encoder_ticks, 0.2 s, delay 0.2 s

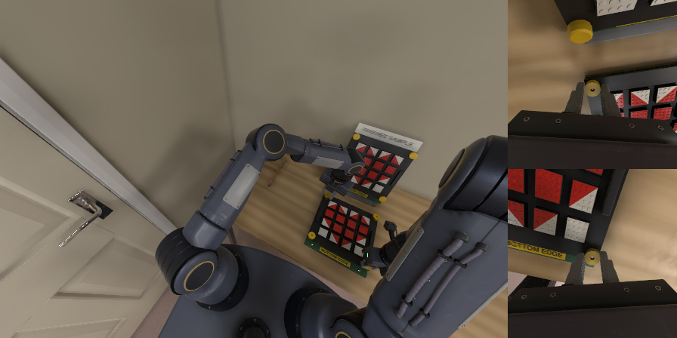R joints -31 37 -64 137 45 21 101, 281 -301 864, -1 0 -100, 21 -98 0, 24. L joints -20 76 30 62 -51 68 -142, 510 -132 864, -1 0 -100, -39 -92 0, 26. Torso joints 540. Base. Camera 43 25 1545, 56 22 -80, 37 -93 0
1697,2474,1320,3605,2560,2287,3200,24,1819,2918,2392,2750,1468,2824,432,26,540,0,0,2048

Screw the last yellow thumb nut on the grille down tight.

1693,2479,1317,3604,2567,2292,3213,39,1821,2919,2394,2749,1466,2826,413,39,540,0,0,2048
